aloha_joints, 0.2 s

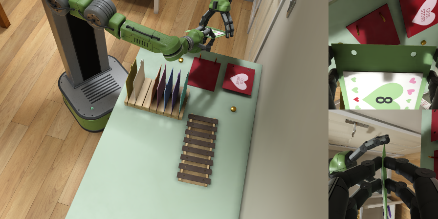R joints -27 48 31 12 91 -85 105, 594 308 255, -11 92 -37, 34 -32 -89, 0, tips 19 -6 146, 18 6 145, -18 7 145, -18 -7 146. L joints 38 -1 90 19 73 -125 -157, 543 406 194, 36 -32 -87, 93 22 30, 126, tips 18 75 146, 18 -74 146, -18 -74 146, -18 75 146. Torso joints 688. Base. Camera 1210 -461 1219, -39 35 -85, 60 80 6
[0.662, -0.020, 1.564, 0.339, 1.273, -2.184, -2.739, 1.00, 0.018, 0.075, 0.146, 0.018, -0.074, 0.146, -0.018, -0.074, 0.146, -0.018, 0.075, 0.146, -0.468, 0.840, 0.533, 0.206, 1.597, -1.478, 1.837, 0.00, 0.019, -0.006, 0.146, 0.018, 0.006, 0.145, -0.018, 0.007, 0.145, -0.018, -0.007, 0.146, 0.688, 0.000, 0.000, 0.000]

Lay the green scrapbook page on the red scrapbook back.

[0.665, -0.008, 1.555, 0.343, 1.282, -2.197, -2.729, 0.94, 0.018, 0.067, 0.148, 0.018, -0.063, 0.150, -0.018, -0.063, 0.150, -0.018, 0.063, 0.150, -0.471, 0.846, 0.537, 0.195, 1.597, -1.476, 1.837, 0.00, 0.018, -0.006, 0.146, 0.018, 0.006, 0.145, -0.018, 0.007, 0.145, -0.018, -0.007, 0.146, 0.685, 0.000, 0.000, 0.000]
